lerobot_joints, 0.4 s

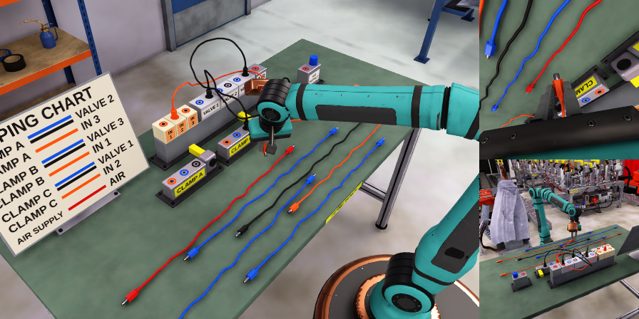R joints -21 -14 117 -18 65 60, 544 117 115, 29 -19 -94, 55 84 0, 17. Base. Camera -70 816 908, 53 -51 -67, -70 -72 0
{"j1.pos": -20.8, "j2.pos": -13.9, "j3.pos": 117.2, "j4.pos": -17.7, "j5.pos": 65.3, "j6.pos": 59.7, "grip.pos": 15, "forward.pos": 0.0, "left.pos": 0.0, "turn_left.pos": 0.0}

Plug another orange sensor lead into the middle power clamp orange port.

{"j1.pos": -22.7, "j2.pos": -16.0, "j3.pos": 120.4, "j4.pos": -27.4, "j5.pos": 51.4, "j6.pos": 52.9, "grip.pos": 0, "forward.pos": 0.1, "left.pos": -0.1, "turn_left.pos": 0.0}
